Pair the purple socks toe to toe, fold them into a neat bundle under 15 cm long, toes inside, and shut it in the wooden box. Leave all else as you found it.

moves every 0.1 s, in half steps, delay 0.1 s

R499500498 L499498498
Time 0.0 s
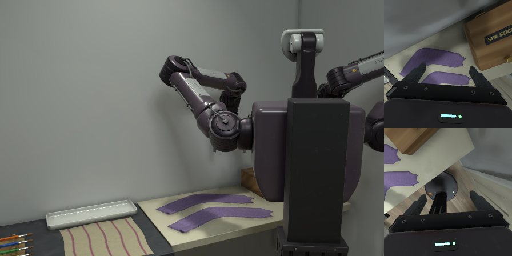C511 R618592574500600500600500492110e675496523 L538603629500600500600500492110e485517577

R501496498 L501496498
R501488498e499490502 L501490498e503490503
R501480498e497478505 L501480498e503480503
R499472498e497468505 L499470498e503470503
R499464496e497462503 L499462498e502464501
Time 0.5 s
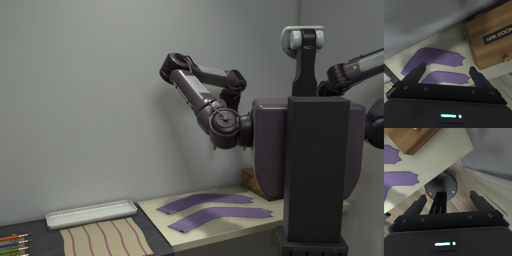C511 R618589574500600500600500491110e675494523 L538600629500600500600500492110e485515577

R499454496e498460501 L501454498e502460501
R501450498e499460498 L501450496e502458501
R501452498e498460499 L499450498e502458501
R499458498e497458503 L499456498e503460503
R499460498e497458505 L499460498e503460503
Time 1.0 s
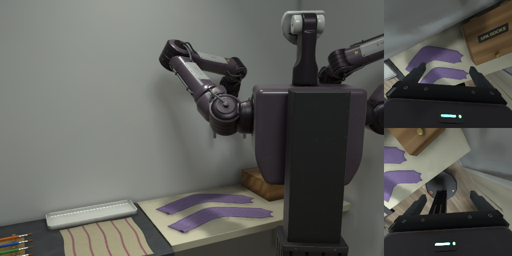C511 R618576574500600500600500491110e675483522 L538587629500600500600500492110e485504577

R499458498e497458505 L499460498e503460503
R501458498e499458502 L501458498e503460503
R501460498e497458505 L501460498e503460503
R501460498e497458505 L501458498e503460503
R499460498e497458505 L499460498e503462503
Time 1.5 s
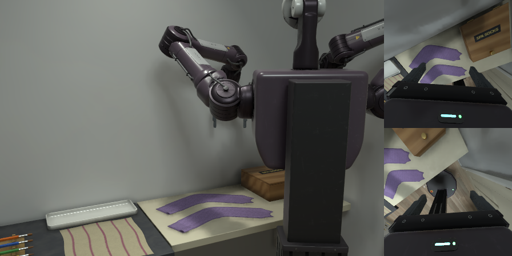C511 R618564574500600500600500492110e675470522 L538575629500600500600500492110e485490577

R499458498e497458503 L499458498e502460501
R499460498e497458505 L499460496e502460501
R501460496e499458504 L501458496e503460503
R501458496e499458502 L501458498e503460503
R499458498e497458503 L499458498e503460503
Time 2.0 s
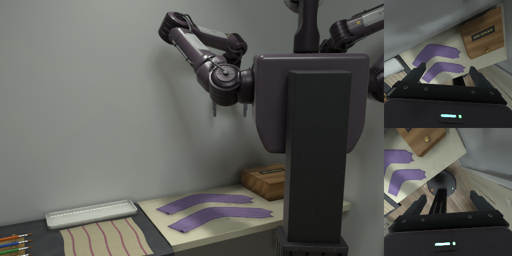C511 R618552574500600500600500491110e676458522 L538563629500600500600500492110e485479577

R499460498e497458505 L499458498e503460503
R501460498e497458505 L499460498e503460503
R501460498e497458505 L501460498e503460503
R499460498e497458505 L501460498e503460503
R499460496e497458505 L501458498e503462503
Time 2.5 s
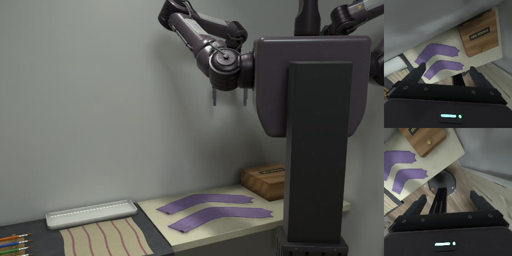C511 R618542574500600500600500491110e675449522 L538553629500600500600500492110e485470577

R501460496e497458503 L501458496e503462503
R501462498e497458505 L499462496e503462503
R499468498e497458511 L499468498e504462505
R499476498e497466511 L499476498e502470506
R501486498e498480507 L501486498e504484505
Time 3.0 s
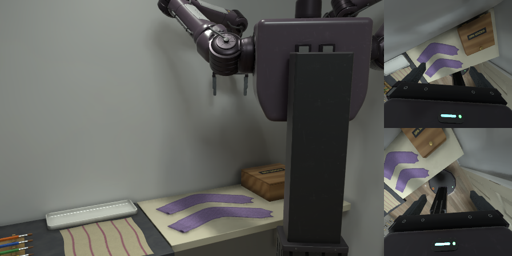C511 R618532574500600500600500492110e675436523 L538543629500600500600500492110e485457577

hold
hold
hold
hold
hold
B499502502
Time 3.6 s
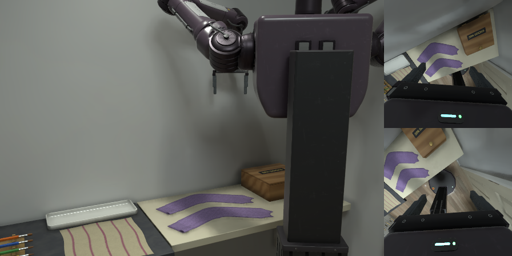C511 R618532574500600500600500492110e675436523 L538543629500600500600500492110e485457577

B495510512
B488523527
R488496493 B481535541
B476544552
B473548558
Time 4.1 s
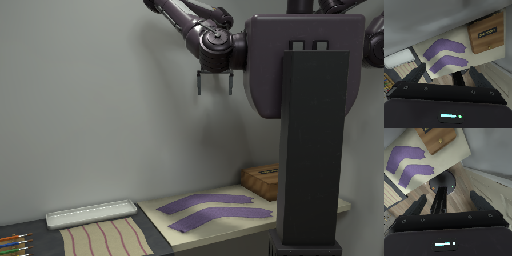C511 R596532572500600500600500503110e658436528 L510543617500600500600500503110e462457558

B473548558
B475545553
B480537544
B486525531
B493512516
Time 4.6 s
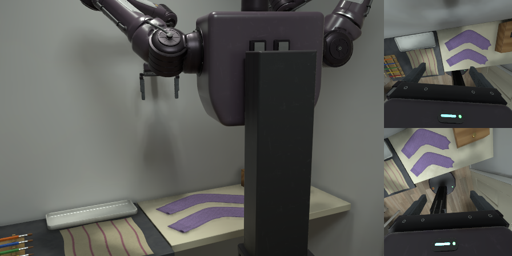C511 R559531561501600500598499522110e631436530 L466543589501600500598499522110e433457526

hold
hold
hold
hold
hold
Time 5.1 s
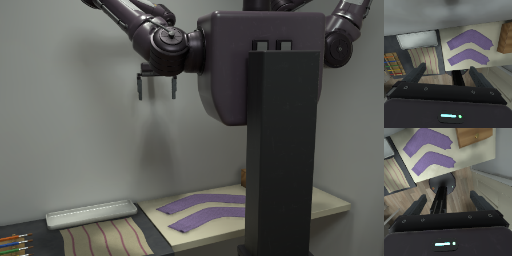C511 R560532562500600499598500522110e630436531 L467543590500600500597500522110e432457524

hold
hold
hold
hold
hold
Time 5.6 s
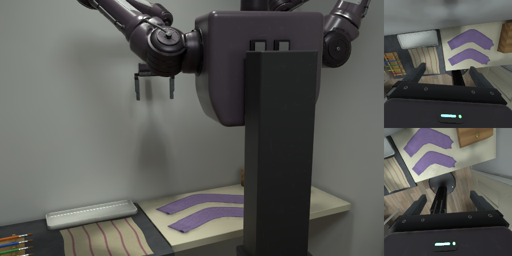C511 R559532561500600500597500522110e629436531 L466543589500600500597500522110e432457524

hold
L503502497502502499500
L507508502504506499500
L513516509504510499500
L519522515504512499500e502516522
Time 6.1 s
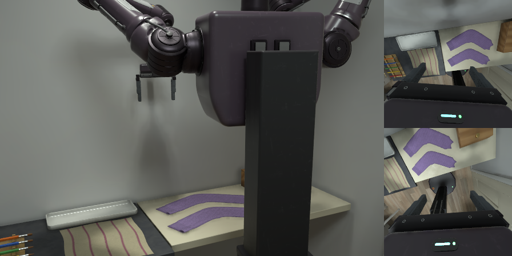C511 R559532561500600500597500522110e630436531 L468545590501600502598499518110e432458525

L527528519508516498500e499524523
L533534521510518497500e497528526
L540538524511520495500e498530528
L547542524513524494500e498534530
L555546525514524492500e499540532
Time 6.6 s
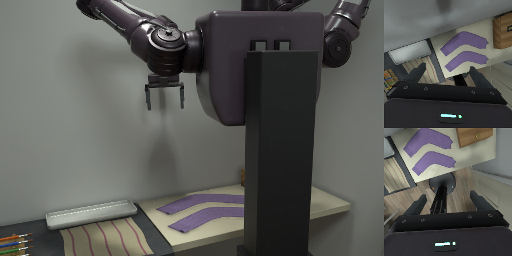C511 R559532561500600500597500522110e630436531 L478555597505599510600495499110e431465532

L564548527518524491500e499548532
L573548529519526488500e499554532
L579546527521524486500e498556530
L585544525523522485500e498564530
L590542522525520484500e500570527
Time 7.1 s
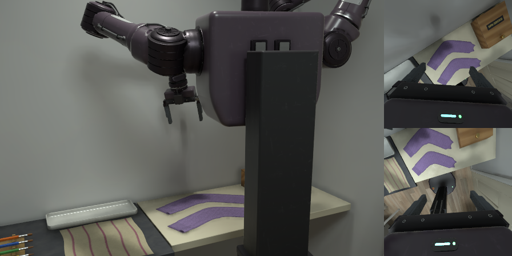C511 R559532561500600500597500522110e630436531 L498568605520595524596486475110e431480541

L591538519526516482500e500576523
L593532519527512479500e501582518
L589524518527506479500e502584514
Re497500503 L582518516527502479500e504584505
L575512513527496479500e502586499
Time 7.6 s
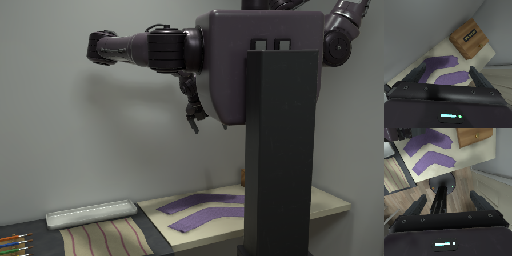C511 R559532561500600500597500522110e629435531 L520576611537583542590478462110e432497545

L562508513525490480500e508592493
L550504513522484481500e507586488
L534506511518478484500e507586481
L517508509515474487500e511588474
L502512508512470490500e511584468
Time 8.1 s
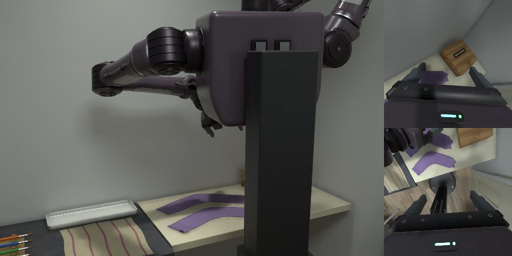C511 R559532561500600500597500522110e630436531 L534579616540565564591470472110e434526541

L488516503508466493500e512578463
L476524497503464495500e513574461
L464530490497464497500e514568456
L456534484494464500500e516562454
L451540475490462503500e517556451
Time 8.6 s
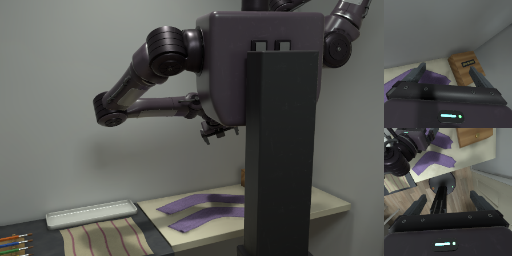C511 R559532561500600500597500522110e630436531 L528586615521563575595467501110e437542532

L447546468487464504500e519552451
L445548462483466505500e517546451
L447548455481468506500e516540454
L450548450479470506500e516534456
L453546447479474506500e515528458
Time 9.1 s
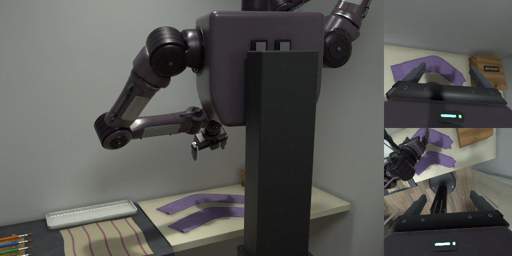C511 R559532561500600500597500522110e630436531 L512600603493576564589476539110e442558516

L458540448481476506500e513524461
L462536449481480506500
L469532451483482505500
L475526457485484505500
L479520464487488504500
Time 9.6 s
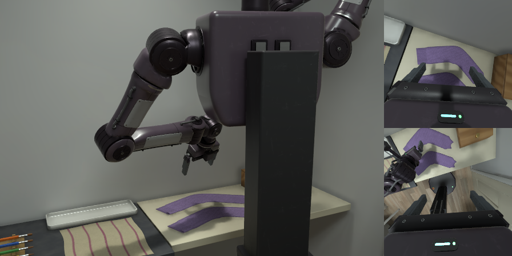C511 R559532561500600500597500522110e629436531 L502610591479585548581487557110e444562507

L485514471490492503500
L492510479494494502500
L495504489
L499500496498500501500
hold
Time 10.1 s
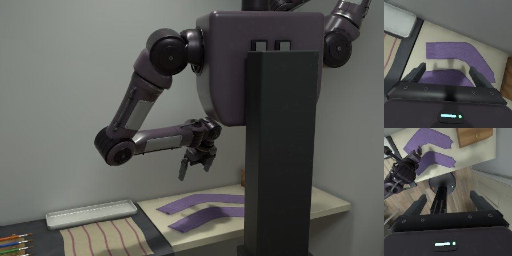C511 R559532561500600500597500522110e629436531 L499613586475588541578493562110e445563504

hold
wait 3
L499498496
hold
L501498496
hold
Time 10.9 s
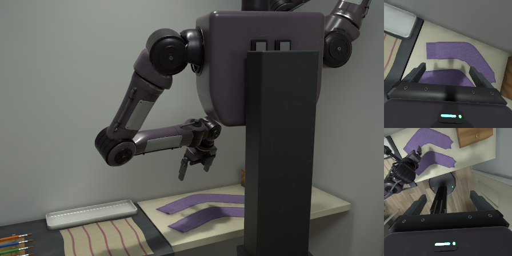C511 R559532561500600500597500522110e629436531 L499613586475588541578493562110e446564503

hold
hold
hold
R500500500501504502500
R499500502501510504500
R497500505502514506500
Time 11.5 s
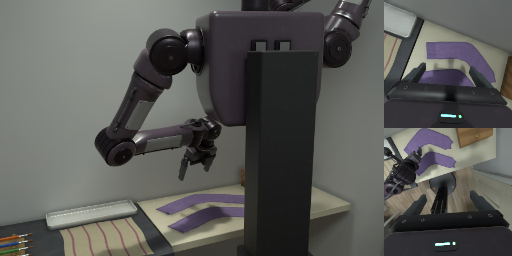C511 R559532562499600500598501520110e630436531 L499613586475588541578493562110e446564503

R496498509502518508500e504502499
R496498514501524510500e505502496
R495500518501530512500e510506499
R494500521502536514500e515510500
R492500523501540516500e517512501
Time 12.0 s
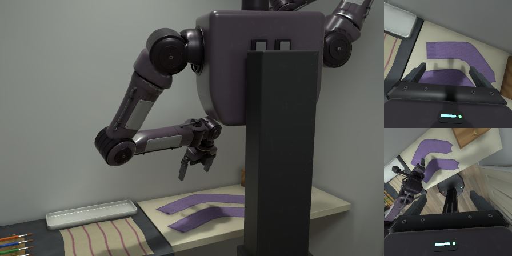C511 R558532566490600502599510497110e633437531 L500613586475588541578493562110e446563503

R493500527499544517500e519514501
R494498529497550520500e521516500
R495498533498554521500e525518499
R496498535497558524500e525518499
R496498537493562527500e527520498
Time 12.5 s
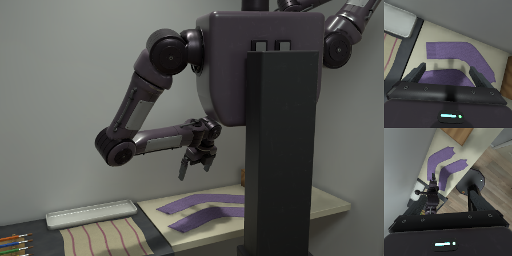C511 R556532576472596509580528447110e640443530 L500613586475588541578493562110e446564503

R497498538490564530500e527522500
R498500542487568533500e529526500
R500502544483572534500e529528500
R502502543480574537500e529530500
R505502544478574540500e530532502
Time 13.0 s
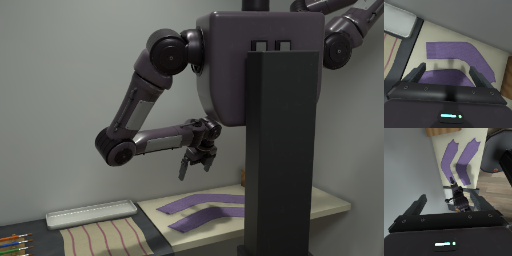C511 R556532589453586521518533407110e648450530 L500613586475588541578493562110e446564503

R509504543474576541500e530534502
R510506543471578544500e528538502
R512510542468580547500e528540502
R514512540464578548500e526540503
R516516539463578551500e524542505
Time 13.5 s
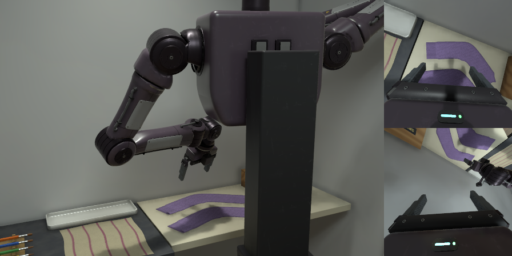C511 R559535600442573536447500415110e655459529 L500613586475588541578493562110e446564503

R517520537461578551500e524542505
R520524532458576554500e521546506
R521530527456574557500e521548506
R521534523456574557500e519548507
R520538519454574557500
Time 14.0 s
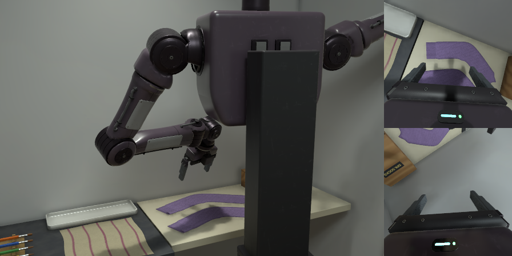C511 R564542610440560553422440481110e661471530 L500613586475588541578493562110e446563503

R519542515454572557500
R519546509456568557500e511552509
R518550503456568557500e512554507
R516552497456566555500e509554510
R512554492458564554500e507552510
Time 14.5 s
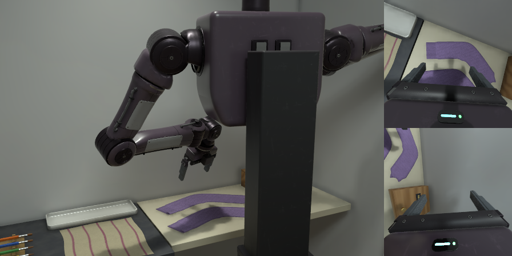C511 R570555614449556566477418552110e665484532 L500613586475588541578493562110e446564503

R511554486461562551500e503550512
R509556481462560549500e503548510
R506554477464558548500
R505554474465556546500
R504552472466554541500
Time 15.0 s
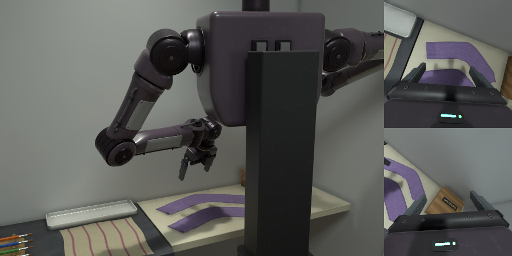C511 R573571610461560570550449570110e666496535 L500613586475588541578493562110e446564503

R501550468468550539500
R501548466471548536500
R500544465474546531500
R498540465477542528500e496530509
R498538465478538525500e493524512
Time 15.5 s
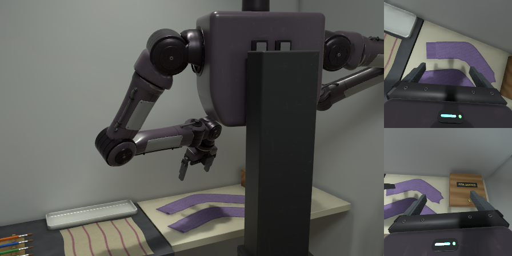C511 R573585602472568567589492545110e665507537 L500613586475588541578493562110e446564503

R497532468481536522500e495524510
R499530467483532520500e493524506
R499528469486528517500e493522506
R498522471487524512500e494518508
R497518476488520510500e494514508
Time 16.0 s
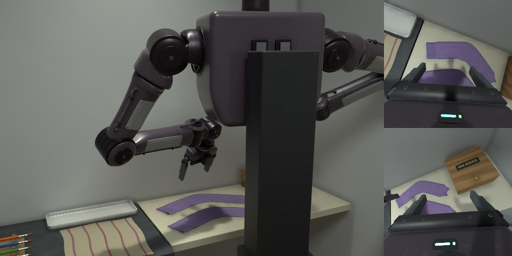C511 R573593594479575563598515515110e664513539 L500613586475588541578493562110e446564503

R498514480492518509500e495512506
R499512484494514508500
R499506488495508506500
R497504490
R498500494500502500500
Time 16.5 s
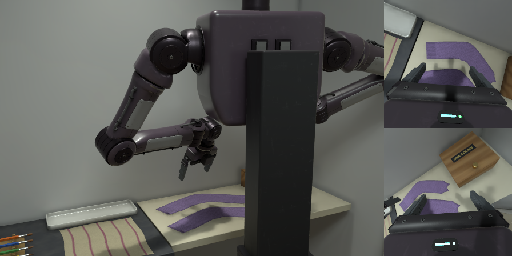C511 R573597590482577560597523501110e663515540 L500613586475588541578493562110e446563503

R499500496
hold
hold
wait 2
R498498494
hold
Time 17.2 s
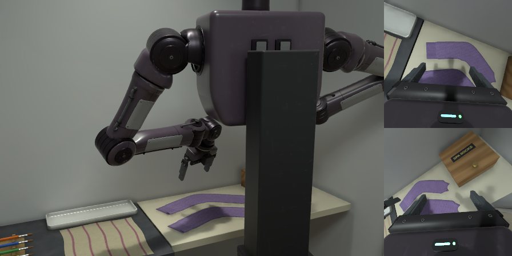C511 R573597590482577561597523500110e663516540 L500613586475588541578493562110e446563503

R498498494
hold
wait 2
R498500499
R495498504502498499500
R489498512503498497500
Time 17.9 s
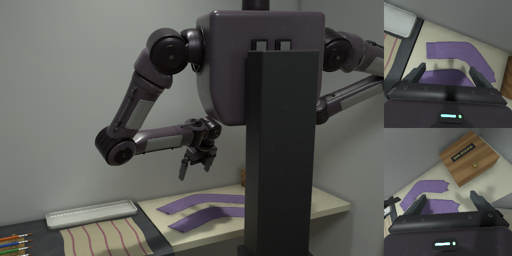C511 R573597590482577561597523500110e663516540 L500613586475588541578493562110e446563503

R483498520505498496500
R475498528507496496500
R469496536509496495500e481546514
R465494544511498495500e474558512
R464494548510500493500e468564511
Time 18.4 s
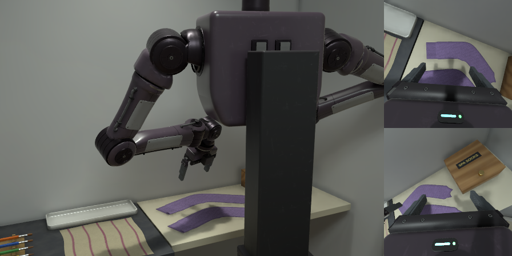C511 R566596599483573566598518505110e658527543 L500613586475588541578493562110e446564503

R461492553508502493500e460568512
R459492554508504493500e453572510
R462494555506506492500e445576506
R467496551500508492500e440576501
R474498547496510493500e436574494
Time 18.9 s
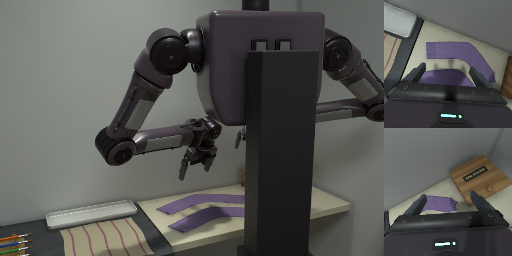C511 R556595615492571570599511501110e645547545 L500613586475588541578493562110e446564503

R481506541492512494500e430572487
R484514532488512493500e425568485
R490522522482512495500e422560481
R493530512478514496500e420554477
R496536501474512497500e422546475
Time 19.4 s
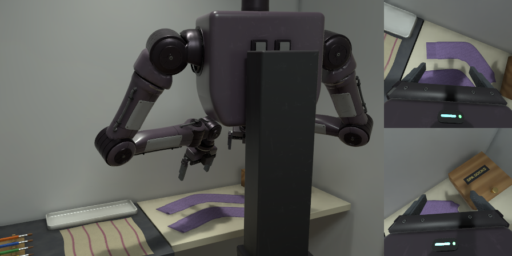C511 R552600624504581559599504488110e624564540 L500613586475588541578493562110e446564503

R495540489472508498500
R494542481471508500500
R495542474471506502500
R493540471474504503500
R492534471476502503500
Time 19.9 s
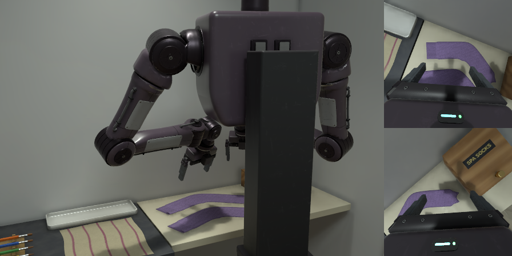C511 R551611620506593536598501482110e609571534 L499613586475588541578493562110e446564503

R492528473480502502500
R494520479486502502500
R498512486490500503500
R500506492
hold
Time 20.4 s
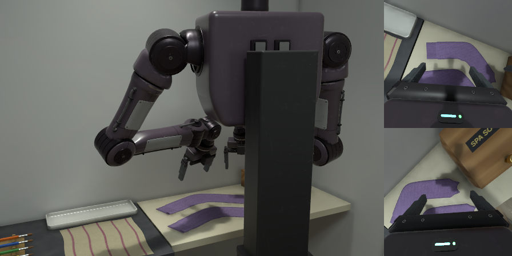C511 R549617614504598522598500481110e599574529 L499613586475588541578493562110e446564503

hold
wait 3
R502498499
hold
R502498499
hold
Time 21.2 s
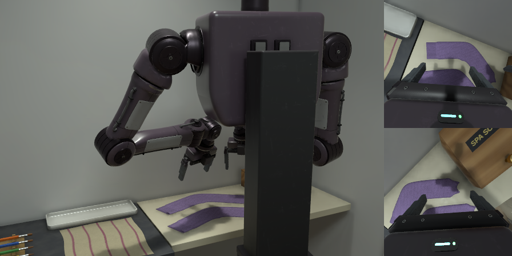C511 R549617615504597522598500481110e599574529 L499613586475588541578493562110e446564503

hold
R501502498500500500484 L481506506494496495484
R501506498500500500468 L462514511488494493468
R501508496 L455520509486494494500
R499508498500500500460 L455518509488494493460
R499510498500500500460 L453518510488492493472
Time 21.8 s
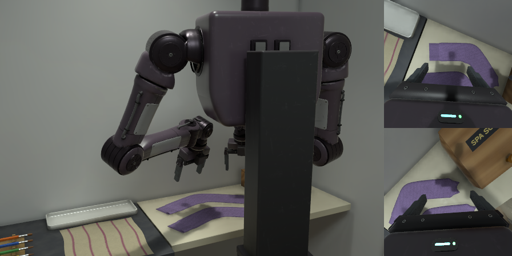C511 R549618614504597522598500481107e599574529 L493615588478592533576495565090e453568496

R499510498500500500460 L455520511486492494473
R501516498500500500470 L457524510486494494500
R502520499498500501475 L461528509488496493491
R501528498496500501500 L467532508487494491500
R501534498494500502500 L474540505487496491500
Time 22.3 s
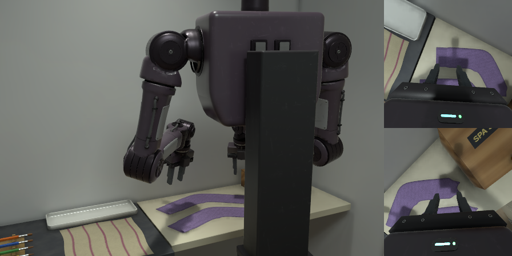C511 R549624614504598521598500481039e598574528 L479623591484597518571499570040e470574493

R501544498492500500500 L486546502490498493500
R499550498492500500500 L494552500492498494500
R499560498490500503500 L498560499494500493500
R499568496488500503500e462498507 L499566498493500492500
R501564498492500502500 L501564498494500493500
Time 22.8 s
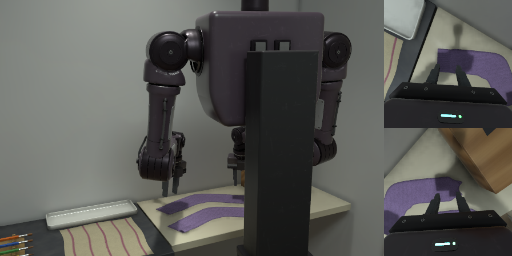C511 R549639614503599512598500481039e592574530 L476639592491599508570500572040e476575498

R499554498496500501500 L501556498497500497500
R501538498 L501538498499500498500
R501522498 L501520498
L501508498
R501502498500500500497 L501504498500500500497
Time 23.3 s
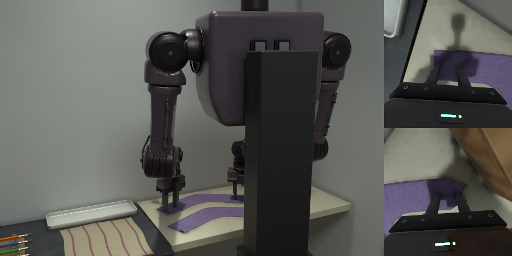C511 R549650614502600509598500481039e589573531 L476650592494600506570500572040e477574500

L499504498500500500496
L499504498500500500508
R501502498500500500509
hold
hold
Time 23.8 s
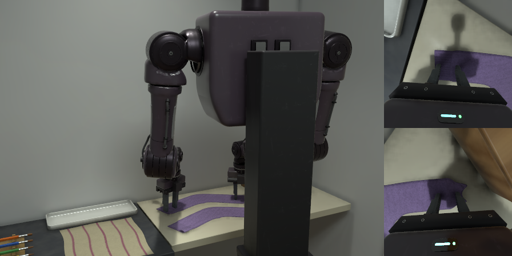C511 R549650614502600509598500481036e589573531 L476650592494600506570500572036e477574501

hold
hold
hold
hold
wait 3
R498504499500500500490 L504504499500500500490
